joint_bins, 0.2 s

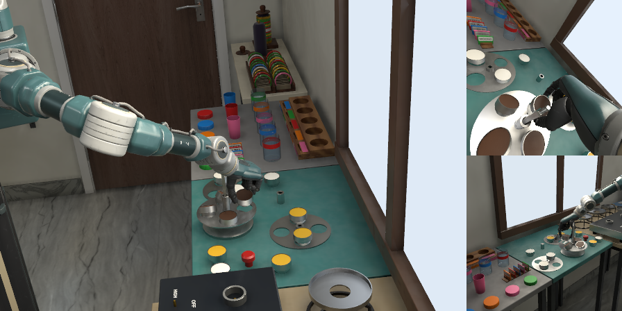R joints 81 63 -114 93 68 -20 33, 568 -270 893, 0 14 -99, 97 25 4, 29, tips 15 16 124, 15 75 125, 6 45 63, -10 42 56, -22 41 51. Torso joints 783. Base. Camera 125 -1631 1745, 26 85 -46, 94 -34 -9

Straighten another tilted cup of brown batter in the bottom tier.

130 124 130 132 112 111 136 36 128 128 128 128 128 128 128 128 128 128 128 128 128 128 128 128 128 128 128
